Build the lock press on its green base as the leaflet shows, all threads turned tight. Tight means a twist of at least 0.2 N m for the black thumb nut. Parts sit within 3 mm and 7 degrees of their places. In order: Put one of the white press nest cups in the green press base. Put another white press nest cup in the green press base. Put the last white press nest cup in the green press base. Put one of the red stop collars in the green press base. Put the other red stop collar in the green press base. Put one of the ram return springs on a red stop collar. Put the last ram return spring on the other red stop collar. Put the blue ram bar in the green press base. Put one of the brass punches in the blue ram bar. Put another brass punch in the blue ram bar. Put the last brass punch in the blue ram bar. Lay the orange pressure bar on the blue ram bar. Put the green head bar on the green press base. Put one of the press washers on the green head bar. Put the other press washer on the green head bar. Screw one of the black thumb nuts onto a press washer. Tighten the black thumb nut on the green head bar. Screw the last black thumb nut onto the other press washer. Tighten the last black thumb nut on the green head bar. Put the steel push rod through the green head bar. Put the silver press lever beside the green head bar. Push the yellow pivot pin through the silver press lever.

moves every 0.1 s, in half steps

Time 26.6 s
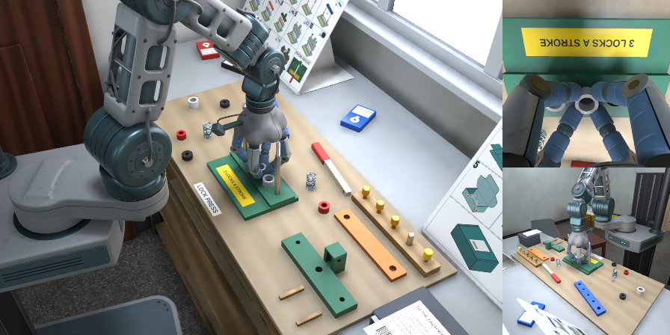C541 R499696473500600500530500595021t500480657i521500657m500520657r481500657e460580440

Rt500501500i499500500m500501500r499500500
Rt500498500i502500500m500502500r498500500
Rt500496500i504500500m500504500r496500500
Rt500494500i506500500m500506500r494500500
Rt500494500r494500500
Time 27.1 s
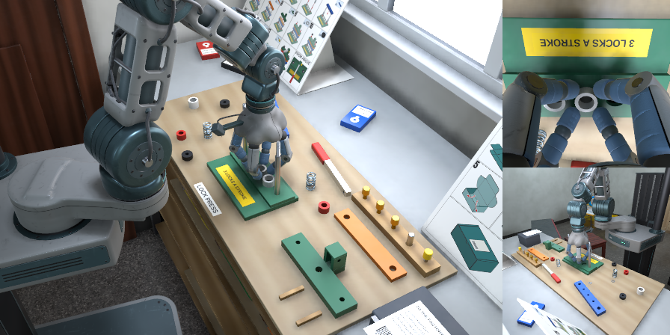C541 R499696473500600500530500595032t500475657i526500657m500526658r475500657e460580440

hold
hold
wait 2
R500490500
R500476500
R500452500
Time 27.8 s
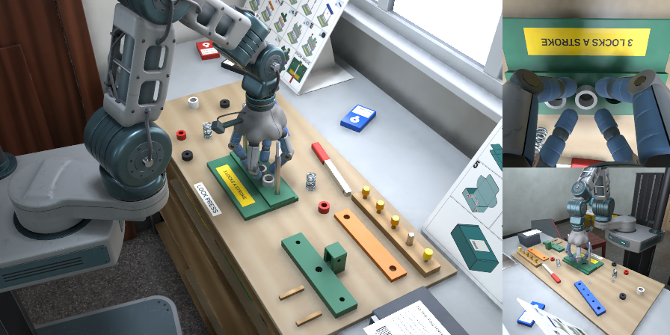C541 R499694473500600500530500595037t500472657i528500657m500528658r472500657e459579439

R500426500
R500402500e460486455
R499390501
R493388510
R483392530
